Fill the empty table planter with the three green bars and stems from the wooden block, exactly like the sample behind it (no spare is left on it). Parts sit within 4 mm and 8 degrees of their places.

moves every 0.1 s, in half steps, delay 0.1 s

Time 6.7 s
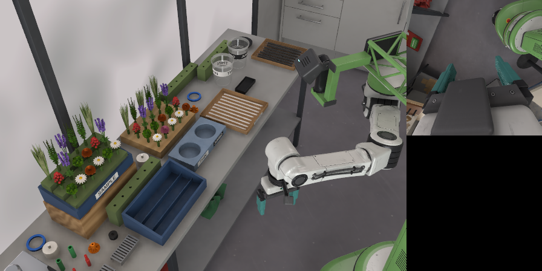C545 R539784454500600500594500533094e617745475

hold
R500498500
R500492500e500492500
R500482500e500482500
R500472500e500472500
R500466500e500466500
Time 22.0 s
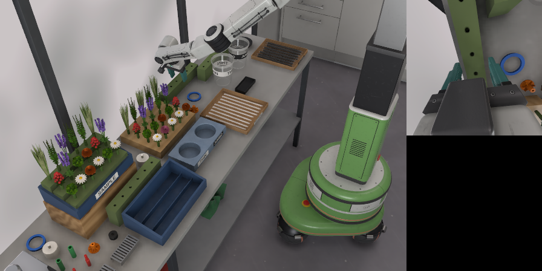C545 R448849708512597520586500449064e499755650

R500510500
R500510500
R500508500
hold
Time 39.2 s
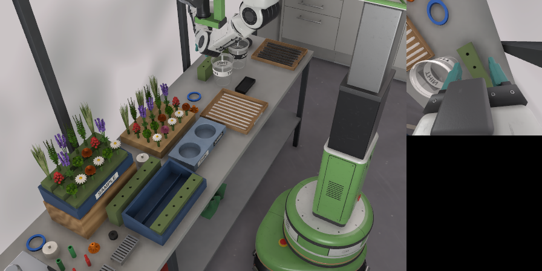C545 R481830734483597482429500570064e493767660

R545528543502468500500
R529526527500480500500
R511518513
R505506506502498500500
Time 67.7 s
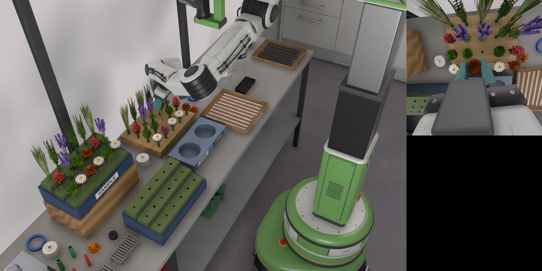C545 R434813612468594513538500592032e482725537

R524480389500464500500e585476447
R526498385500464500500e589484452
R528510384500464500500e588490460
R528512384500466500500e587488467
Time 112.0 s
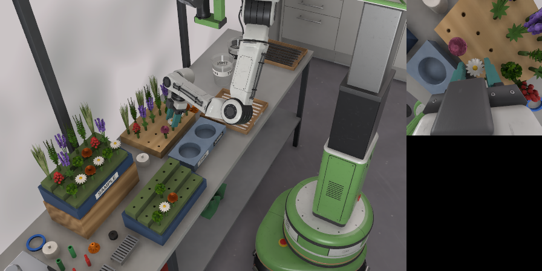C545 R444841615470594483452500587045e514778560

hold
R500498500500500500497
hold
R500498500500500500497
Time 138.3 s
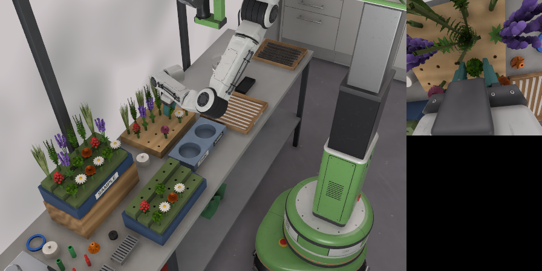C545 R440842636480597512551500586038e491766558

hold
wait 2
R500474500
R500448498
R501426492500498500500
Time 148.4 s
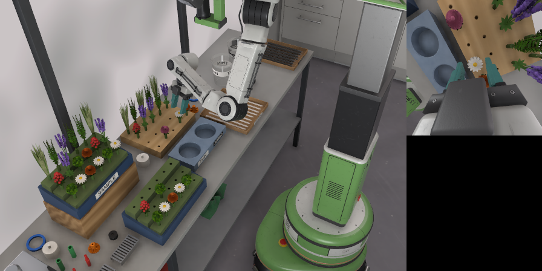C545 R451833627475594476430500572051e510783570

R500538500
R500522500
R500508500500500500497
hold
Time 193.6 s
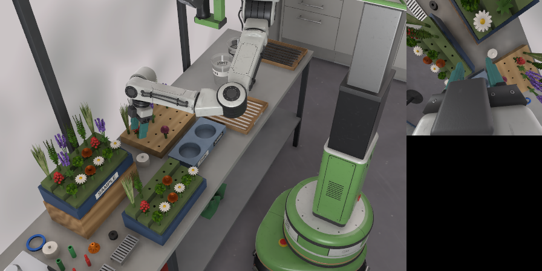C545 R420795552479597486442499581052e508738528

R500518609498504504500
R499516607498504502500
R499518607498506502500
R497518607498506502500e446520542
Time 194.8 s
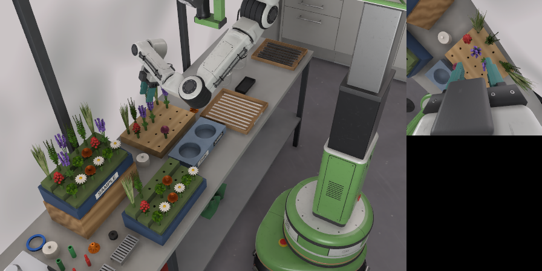C545 R419807621471594484450500586052e476751558

R499504528
hold
R500500500
hold
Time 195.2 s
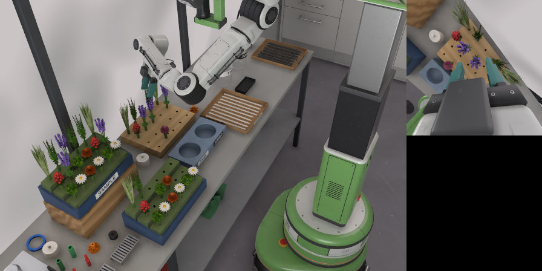C545 R419808629470594483451500587052e472752564

hold
hold
R500518500
R500538500
R500554500
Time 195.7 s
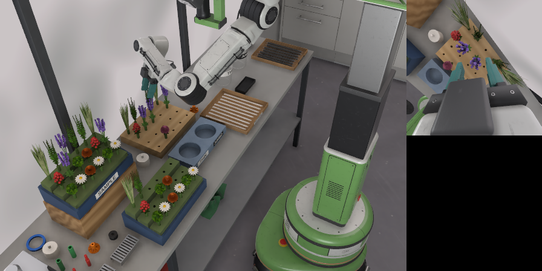C545 R419811629470594483451500587052e473753564

R500560500e511518507
R502558500
R500548500500500500497
R500538500
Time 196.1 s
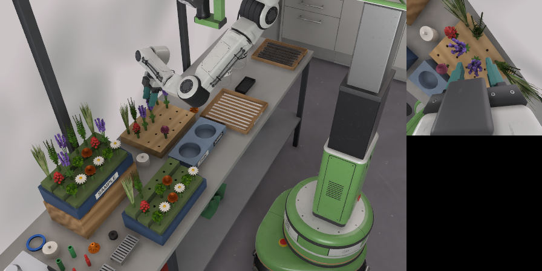C545 R419822629470594483451500587052e475757565

R502528500
R502516500
R500506500500500500497
R500500500
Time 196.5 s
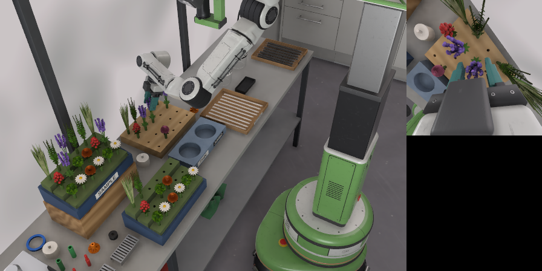C545 R419828629470594483451500587046e477760567

R500498500500500500497
hold
R500498500500500500497
hold
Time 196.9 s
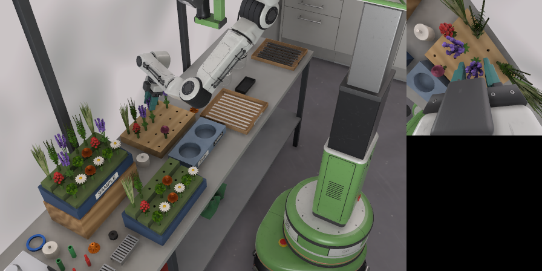C545 R419828629470594483451500587040e477760567

R500500500500500500497
hold
R502500500500500500497
hold
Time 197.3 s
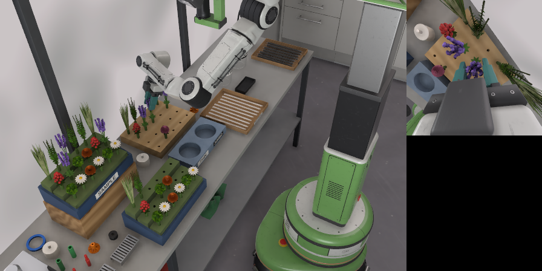C545 R419827629470594483451500587038e477760567

hold
R500500500500500500497
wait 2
R500476500500500500497
R500448500
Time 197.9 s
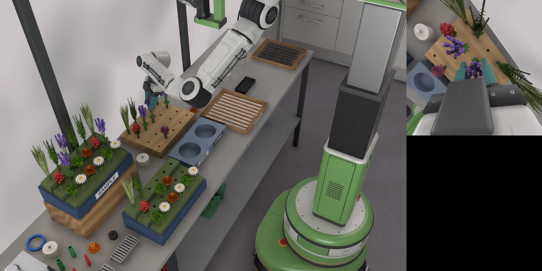C545 R419827629470594483451500587034e477760567

R498420500e480468486
R500406500e476458484
R502398496500500500497e476456484
R505398487e484460480
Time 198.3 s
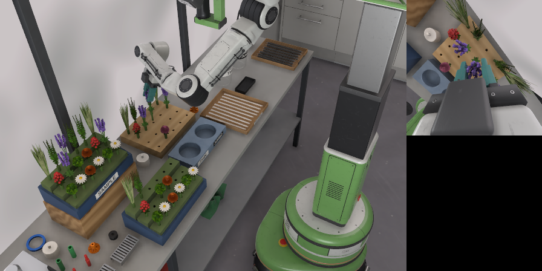C545 R419813629470594483451500587033e473754564

R512412462500498500500e500464464
R519428436500496500500
R527452413500496500500
R532472400500496500500
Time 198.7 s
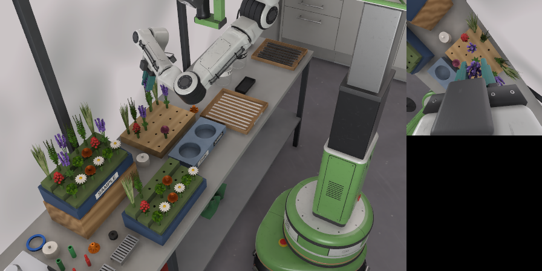C545 R421796624470594483451500587032e474747556

R531488394500494498500e574486426
R527496393500494500500e579484429
R522504391498494500500
R522508391
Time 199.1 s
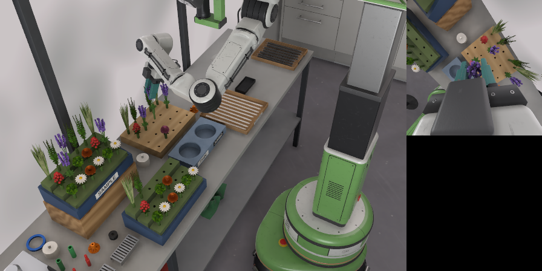C545 R428791600471594482447499585032e489744541

R516506390500494498500
R512504390
R508500388500494500500e576478462
R506498389500494500500e569476468
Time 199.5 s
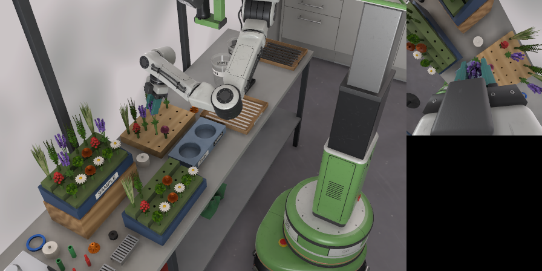C545 R431792578472594481444500583032e507742530

R502498389498494500500e560480475
R498498390500496500500e552482480
R494496390500496500500e542482483
R490496388500494500500e533480486
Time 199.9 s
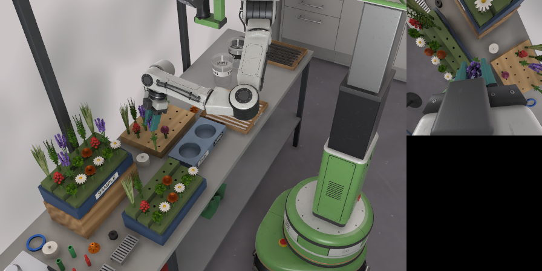C545 R432792555473594480441500581032e520738525

R486498391
R484498391498494500500
R483504393498494500500
R481512401500494500500
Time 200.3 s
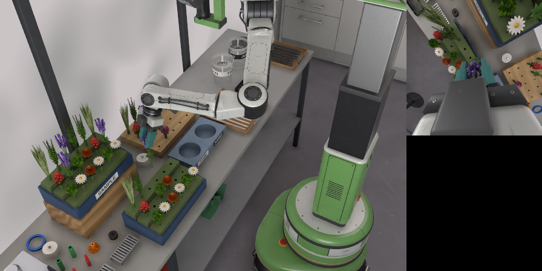C545 R429792534473594479439500579032e525734523

R487530431e496504502
R492542463e496510504
R497534486
hold
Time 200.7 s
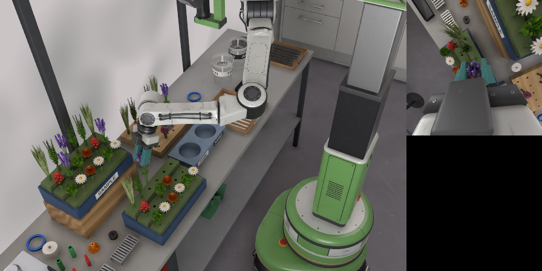C545 R426797516474594479436500577032e524735523

hold
hold
hold
R500500502
R502502504
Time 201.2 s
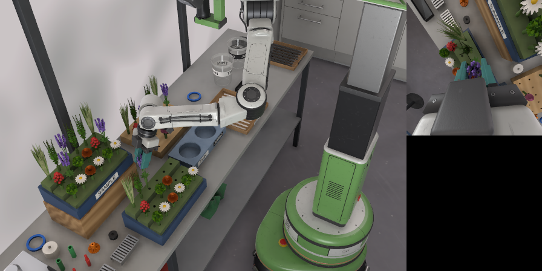C545 R426799516474594478436500577032e524736523

R505506506
R507506507
R507506507
R504508504
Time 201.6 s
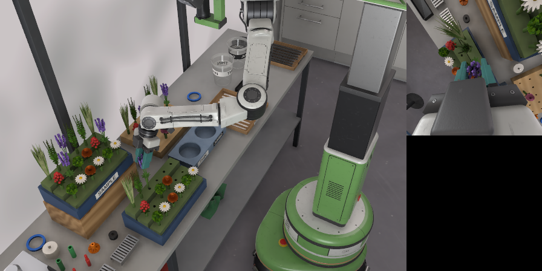C545 R427800517474594478436500577032e524737524

R502510502
R500512500
R500512500
R500512500
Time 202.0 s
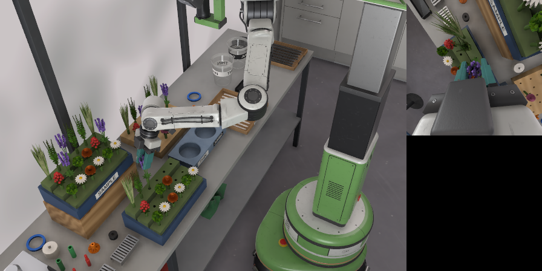C545 R427802517474594478436500577032e525738524

R500510500
R500510500
R500512500
R500512500
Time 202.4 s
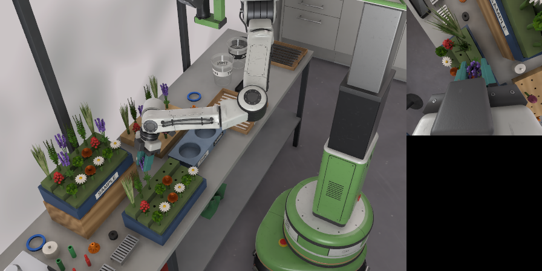C545 R427804517474594478436500577032e525739525

R500512500502500500500
R500510498
R500510498502500500500
R498510498502500500500
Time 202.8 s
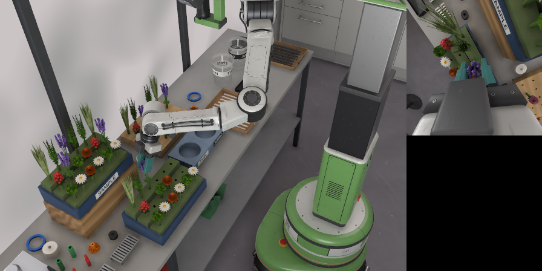C545 R427807517474594479436500577032e524741525

R498510498
R500510498502500500500
R500512498
R500512498502500498500
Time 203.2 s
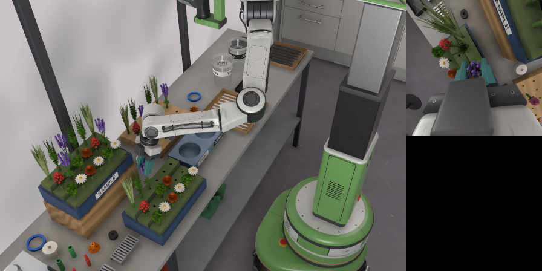C545 R427809516474595480436499577031e524742526

R500510498502500498513
hold
R500502500
hold
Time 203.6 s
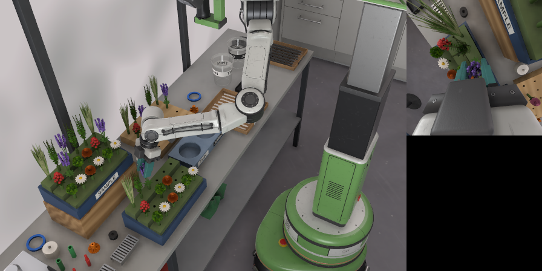C545 R427811516475595481436499577032e523743526

hold
hold
hold
hold
R500472500
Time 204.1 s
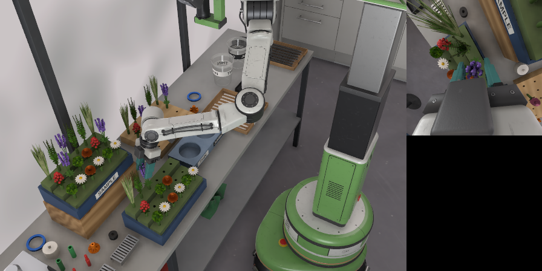C545 R427812516475595481436499577044e523743526

R500444502e504468485
R501416506e504454479
R498410516500502500507e500454482
R491432551500510500500e493472491
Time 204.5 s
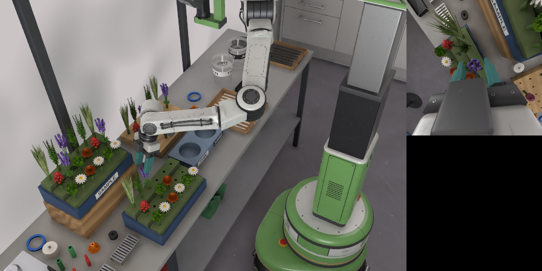C545 R427802517475595481436499577044e524737524

R485466588500520500500e486488498
R484496610500524500500
R484510614500524500500
R482518617500522500500
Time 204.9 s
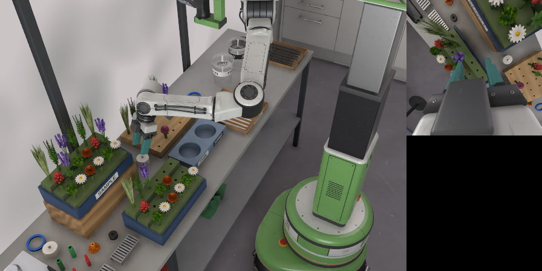C545 R424793532473595484445499584051e521734523

R482520615498522500500e460518516
R482520615500524502500e456514517
R484520614500524502500e452514521
R484520614500522500500e446516526
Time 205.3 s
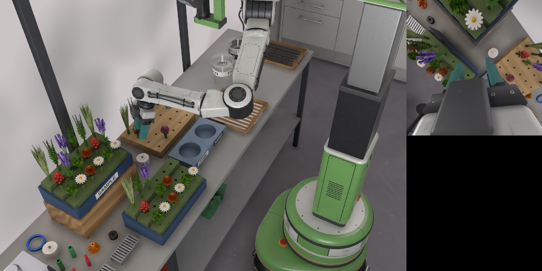C545 R421797556470595488460499592051e513738526

R484520614498522500500e443518530
R482520615500522502500e441518532
R482518615500522502500
R484516614500524502500
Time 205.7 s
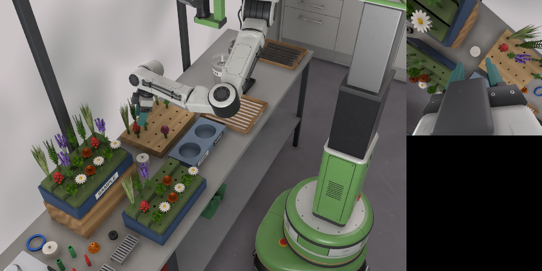C545 R417801580468594492475499597051e501741533

R484518614500524502500
R484518612500522500500
R483516606498522500500e437510551
R487514588500518502500e448504544
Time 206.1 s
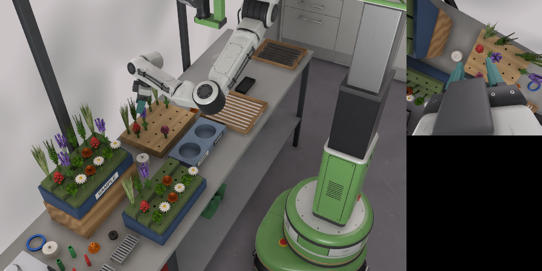C545 R414804600467594497490499599051e488745542

R493510563500512502500
R497504532
R499500512500502500500
hold
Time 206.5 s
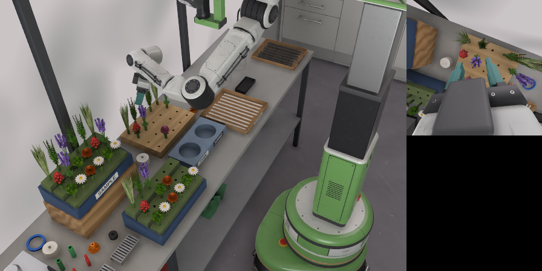C545 R412807617466594500501500600051e480746549

hold
R500520498
R500540498
R502558498
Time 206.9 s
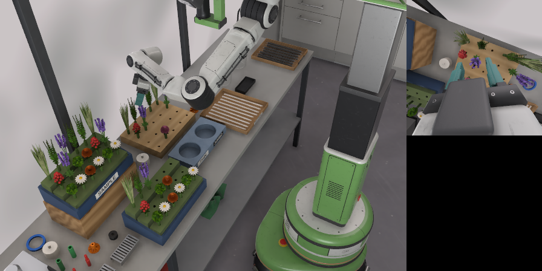C545 R412810617466594500501500600051e480747550

R500562500
R500560500
R500552500500500500497
R502540500e505512508
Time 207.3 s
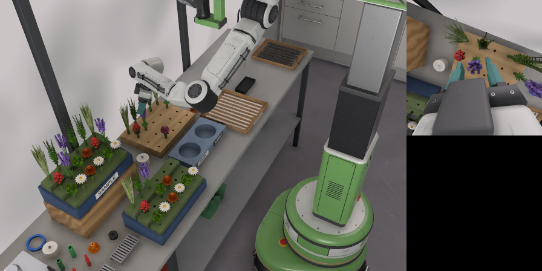C545 R412822617466594500501500600051e482753552

R502530500
R500516500
R500506500500500500497
hold
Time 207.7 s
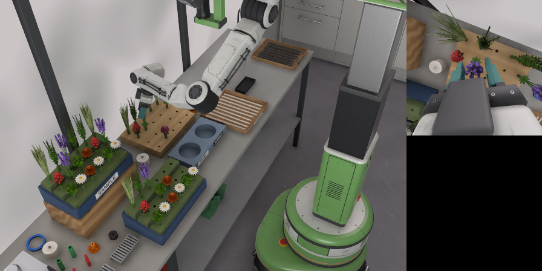C545 R412828617466594500501500600048e483755554

R500498500500500500497
hold
R500498500500500500497
hold
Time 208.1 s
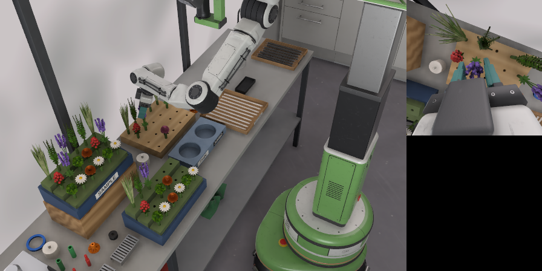C545 R412828617466594500501500600040e483755554

R502500500500500500497
hold
hold
R500500500500500500497
